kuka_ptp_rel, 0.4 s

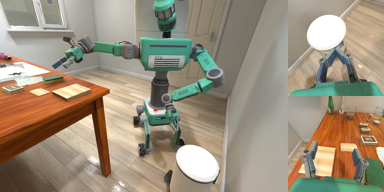R joints 87 121 105 137 45 62 77, 348 -666 876, 72 -53 -44, -65 -74 -19, 92. L joints 75 -3 56 96 30 87 130, 447 -15 469, 70 11 -70, 14 -99 -1, 0. Torso joints 60. Base. Camera 1071 -380 1059, -87 19 -45, 19 98 4

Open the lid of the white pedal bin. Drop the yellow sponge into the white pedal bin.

R: PTP_REL {A1 -4.00, A2 9.04, A3 4.51, A4 -4.51, A5 15.77, A6 3.65, A7 -14.58}
L: PTP_REL {A1 -7.10, A2 -3.97, A3 -0.56, A4 -11.89, A5 -0.33, A6 0.32, A7 3.76}
L: GRIP(0.4)
SET_torso({t1 -1.8})
